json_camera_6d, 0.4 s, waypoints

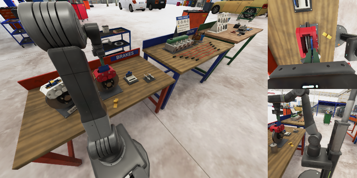R -243 -196 696, 0 69 73, 54 61 -57, 4. Base. Head -36 47. Camera 713, 0 -68 -73
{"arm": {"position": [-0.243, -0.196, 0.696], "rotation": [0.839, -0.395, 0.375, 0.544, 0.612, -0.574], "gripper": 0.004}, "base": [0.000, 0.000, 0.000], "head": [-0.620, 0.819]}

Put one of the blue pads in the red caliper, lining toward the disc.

{"arm": {"position": [-0.243, -0.168, 0.726], "rotation": [0.834, -0.406, 0.373, 0.551, 0.611, -0.568], "gripper": 0.000}, "base": [0.000, 0.000, 0.000], "head": [-0.618, 0.819]}
